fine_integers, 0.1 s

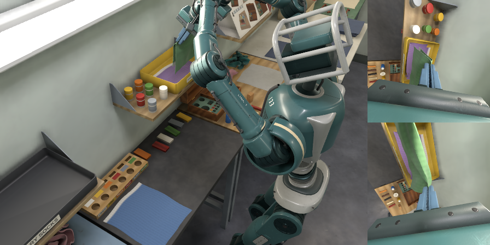R 521 -186 1373, 54 -1 -84, 84 0 54, 2. L 519 -4 1371, 54 1 -84, 84 0 54, 2. Base. Camera -106 989 1958, 40 -65 -65, -85 -53 0
52052,-18565,137300,18984,18933,5478,240,51944,-394,137104,18961,19025,5655,237,0,0,0

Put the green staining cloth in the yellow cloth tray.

55850,-18806,137274,18661,18597,5903,0,55828,-664,137073,18661,18728,6042,0,12,2,2
